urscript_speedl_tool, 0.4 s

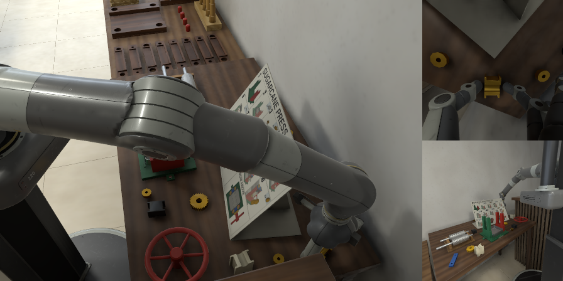R 281 819 400, 6 100 5, 73 -8 67, 43, tips 0 -34 176, 30 125 157, 0 32 178, -30 121 160. Base. Camera 845, 0 73 69, 100 0 0

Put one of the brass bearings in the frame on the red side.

speedl(in_tool([0.000, 0.000, 0.000, 0.00, 0.00, 0.00]), a=5)
rq_move(197)
set_thumb([0.000, 0.010, 0.000])
set_index([0.000, 0.000, 0.000])
set_middle([0.000, -0.011, 0.001])
set_ring([0.000, 0.005, -0.004])
set_base([0.000, 0.000, 0.000])
